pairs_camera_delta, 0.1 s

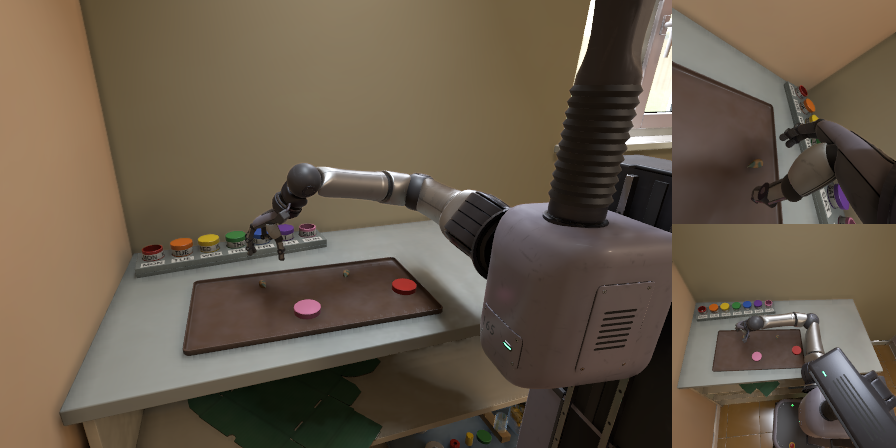R -159 65 847, 0 94 35, -91 -15 39, 67, tips 13 0 104, 20 79 106, 5 79 105, -9 34 55. Base. Camera 461, 0 -94 -35

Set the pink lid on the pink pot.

position x=-1 y=+25 z=-65 rotation rx=-0.4 ry=-4.2 rz=-1.6 grip=+1 thumb thumb_x=+0 thumb_y=+0 thumb_z=+0 index index_x=+0 index_y=+0 index_z=+0 middle middle_x=+0 middle_y=+0 middle_z=+0 ring ring_x=+0 ring_y=+0 ring_z=-1
